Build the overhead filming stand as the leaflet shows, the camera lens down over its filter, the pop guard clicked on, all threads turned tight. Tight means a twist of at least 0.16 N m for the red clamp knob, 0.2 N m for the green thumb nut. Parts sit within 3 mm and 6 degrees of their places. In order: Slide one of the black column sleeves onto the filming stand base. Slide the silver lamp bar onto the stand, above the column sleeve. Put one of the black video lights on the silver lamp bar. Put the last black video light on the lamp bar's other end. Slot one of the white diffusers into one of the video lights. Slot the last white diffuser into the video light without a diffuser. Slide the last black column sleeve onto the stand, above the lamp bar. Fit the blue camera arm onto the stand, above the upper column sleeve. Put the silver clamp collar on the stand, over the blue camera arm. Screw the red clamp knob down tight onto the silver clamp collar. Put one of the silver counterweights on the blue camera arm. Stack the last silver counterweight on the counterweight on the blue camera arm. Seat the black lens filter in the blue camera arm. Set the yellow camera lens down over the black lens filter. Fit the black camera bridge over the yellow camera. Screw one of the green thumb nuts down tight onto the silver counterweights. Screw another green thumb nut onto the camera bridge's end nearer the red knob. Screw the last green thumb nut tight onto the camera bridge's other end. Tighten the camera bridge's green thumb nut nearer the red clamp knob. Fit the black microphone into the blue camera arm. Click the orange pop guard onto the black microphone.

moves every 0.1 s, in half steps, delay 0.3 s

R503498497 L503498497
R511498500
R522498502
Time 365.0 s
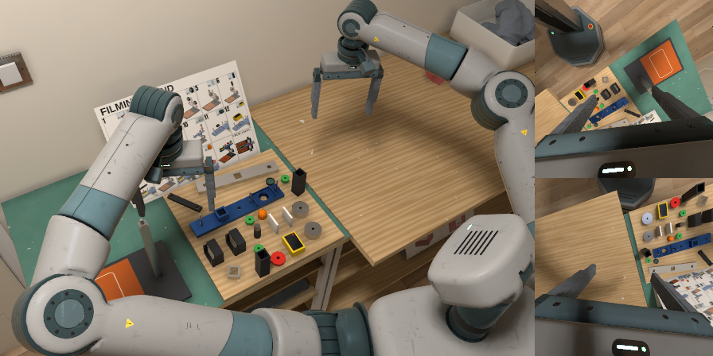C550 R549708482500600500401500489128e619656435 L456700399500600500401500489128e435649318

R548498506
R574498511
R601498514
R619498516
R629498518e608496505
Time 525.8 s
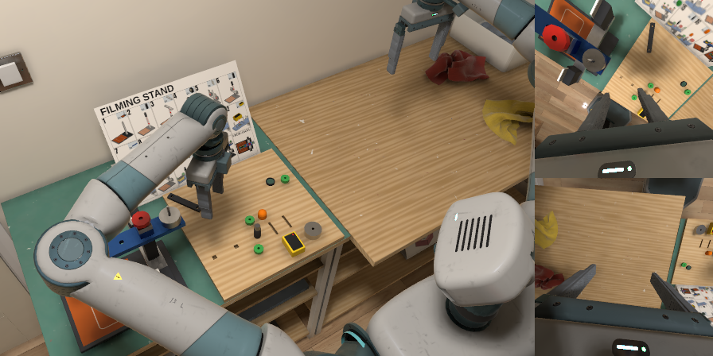C550 R598696517500600500411500455128e654651457 L476724420499600500526500597064e430661349

L612574530e547524593
L612576530501498497500e555528596
L610576530501496497500
L609578529
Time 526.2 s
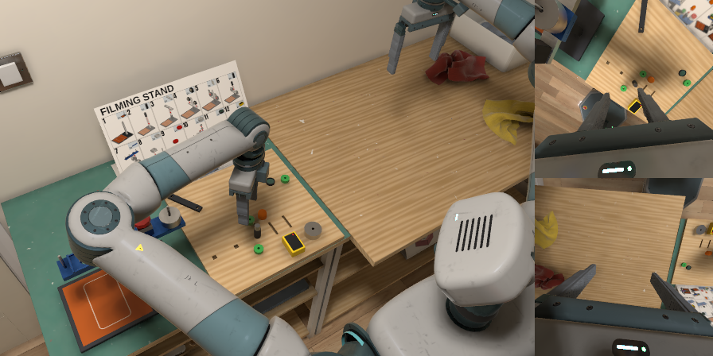C550 R598696517500600500411500455128e654651457 L496738425499600500524500597064e437664364

L607578529502496499500
L607578529
L601576525502496499500e572542581
L592570523e570540571
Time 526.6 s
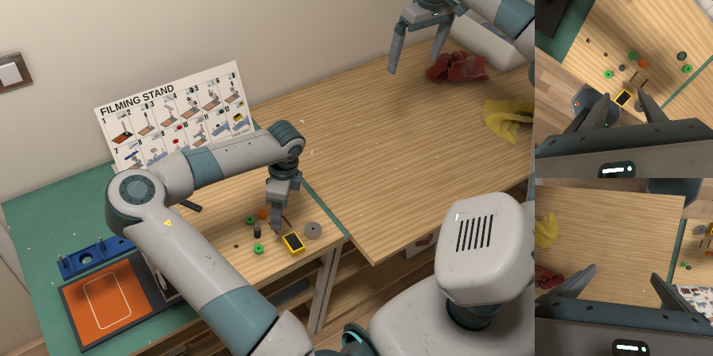C550 R598696517500600500411500455128e654651457 L515751431500600500522500598064e448670381

L570554517
L548536511
L524518505
hold
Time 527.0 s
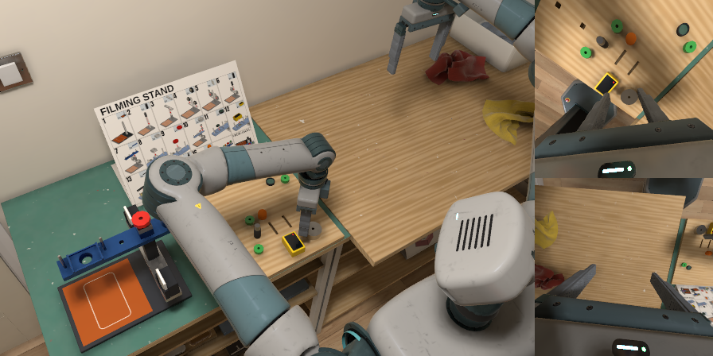C550 R598696518500600500411500455128e654651457 L532764435500600500520500598064e460676394

hold
hold
hold
hold
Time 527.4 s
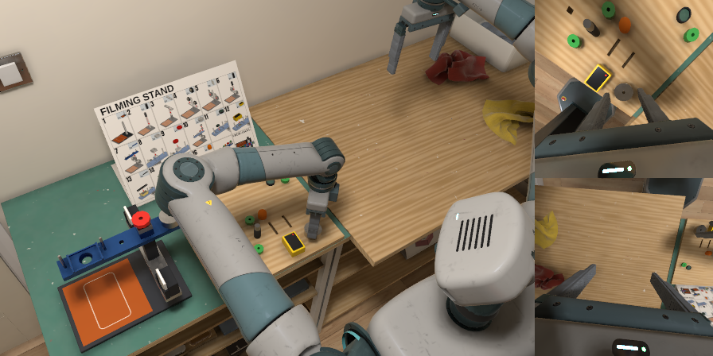C550 R598696517500600500411500455128e654651457 L535766436500600501520499598064e462678396

hold
L497498497
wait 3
L498506496
L498516496
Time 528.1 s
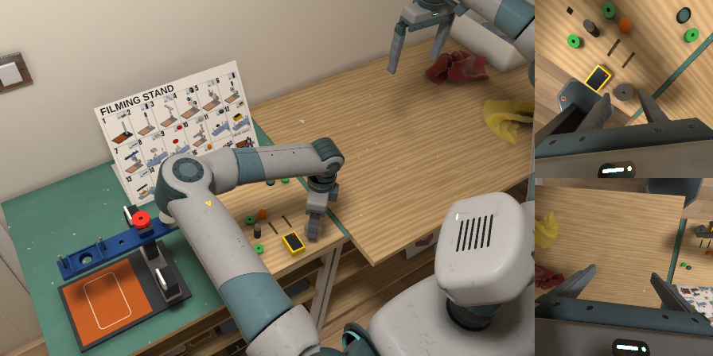C550 R598696517500600500411500455128e654651457 L534766436500600501520499598064e462678395

L498530496
L499536498
L499536498
L499528498
L499516498
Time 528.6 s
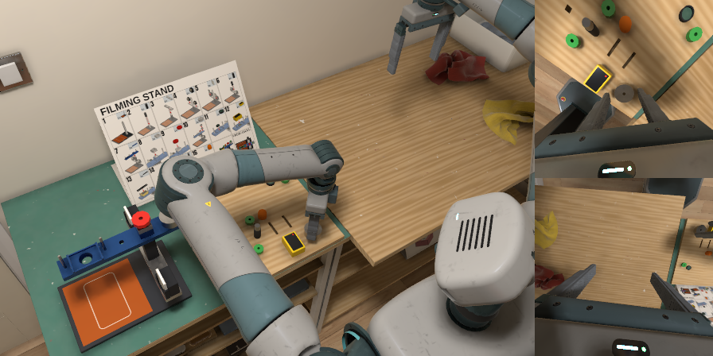C550 R598696517500600500411500455128e654651457 L534770436500600501520499598064e462681396

hold
L500502496
hold
L500498496500498500460
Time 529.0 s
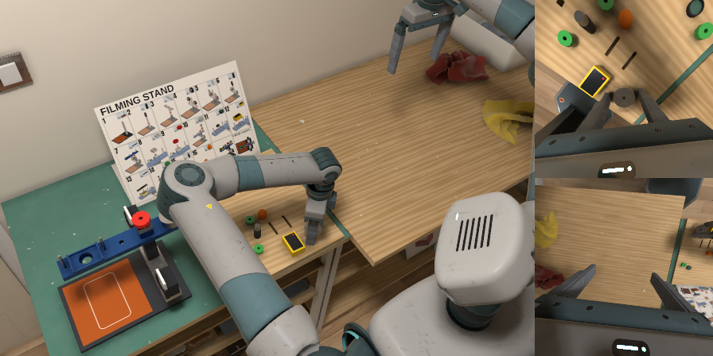C550 R598696517500600500411500455128e654651457 L534775436500600501520499598064e462684396

L499498498500498500460
L499498498500500500460
L499498498500500500490
L499498498500500500490
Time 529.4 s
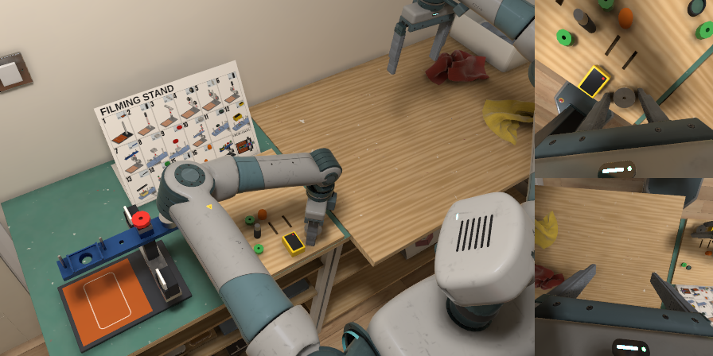C550 R598696517500600500411500455128e654651457 L534775436500600501520499598046e462684396

L499498498500500500490
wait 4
L497486497
L494472496
L482446492e484464483
L464426487500498500500e473450470
L440412481
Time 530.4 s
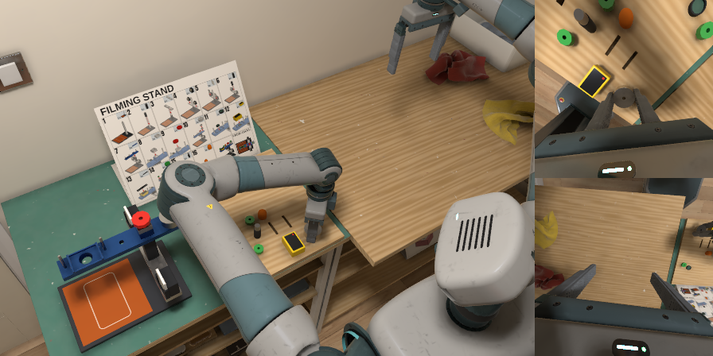C550 R598696517500600500411500455128e654651457 L534774436500600500520500598046e462683396

L418412475500496500500
L405416470
L400418468500496500500
L400418468500496500500e435462416
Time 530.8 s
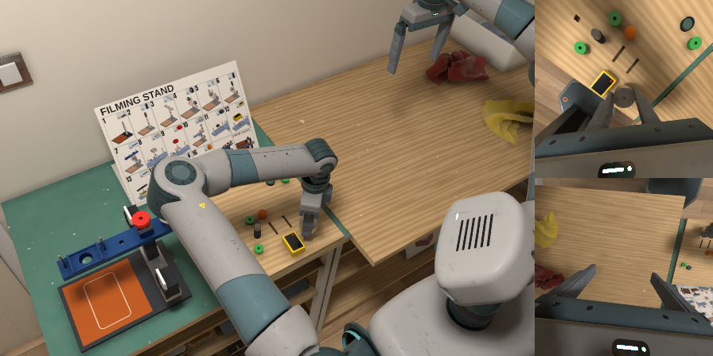C550 R598696517500600500411500455128e654651457 L527762434500600500519500598046e455674389

L400420468e442464418
L401420470500496500500e445466414
L398422468498496501500e450472417
L398422468498496501500e455478417
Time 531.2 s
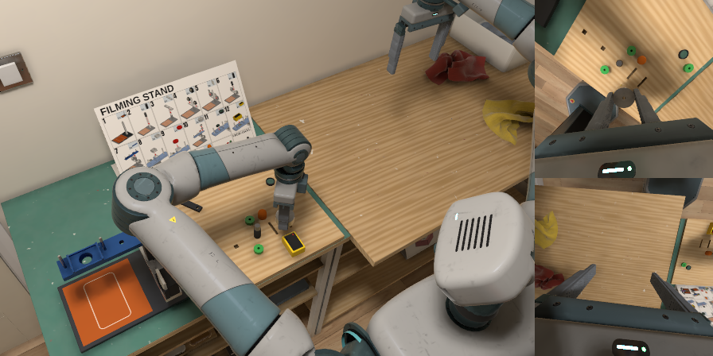C550 R598696517500600500411500455128e654651457 L510748429500600501516499599046e443667374

L398422468500496500500e460480419
L397422467501496502500e463484420
L396424467501496502500e468484422
L396424467500496500500e472490427
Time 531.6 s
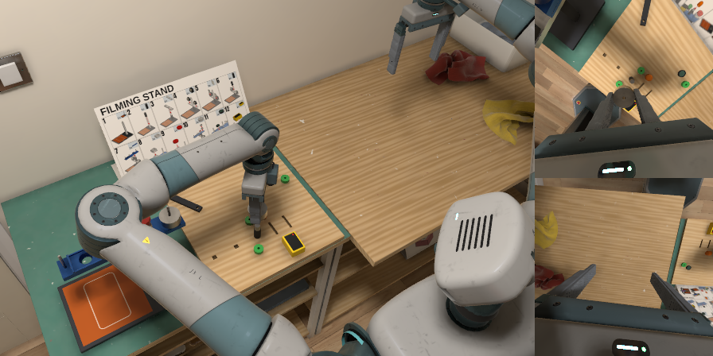C550 R598696517500600500410500455128e654651457 L492735424500600500514500599046e434663359

L396426467498496501500e476490432
L396426467498496501500e480490437
L396432467499496503500e484492441
L398446468501496502500e485500448
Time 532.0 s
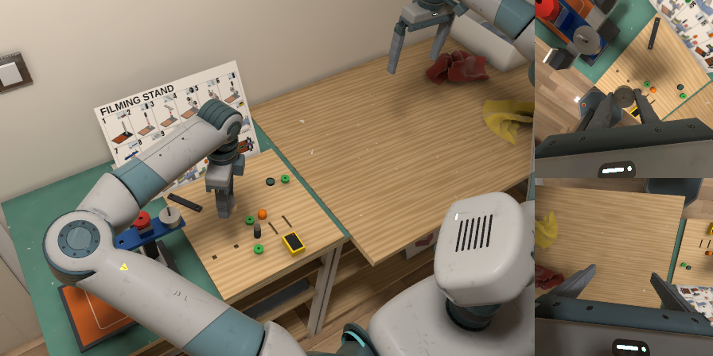C550 R598696517500600500410500455128e654651457 L474722419501600501512499599046e428660345

L405466470501496502500e485508454
L425484477e488510466
L447498483
hold
